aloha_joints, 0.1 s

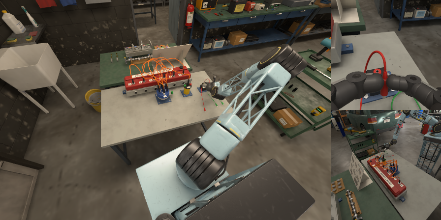R joints 75 63 26 106 -25 -41 72, 639 -613 145, 79 -44 -43, -47 -88 2, 2, tips 0 -15 156, 30 95 176, 0 11 159, -30 95 176. Torso joints 632. Base. Camera 6 171 974, 53 -27 -81, -45 -89 0
[1.306, 1.094, 0.457, 1.858, -0.444, -0.723, 1.250, 0.02, 0.000, -0.015, 0.156, 0.030, 0.095, 0.176, 0.000, 0.011, 0.159, -0.030, 0.095, 0.176, 0.632, 0.000, 0.000, 0.000]

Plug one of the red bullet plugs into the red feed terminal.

[1.227, 1.245, 0.407, 1.723, -0.543, -1.023, 1.327, 0.00, 0.000, 0.002, 0.145, 0.030, 0.095, 0.176, 0.000, -0.018, 0.139, -0.030, 0.094, 0.176, 0.633, 0.000, 0.000, 0.000]
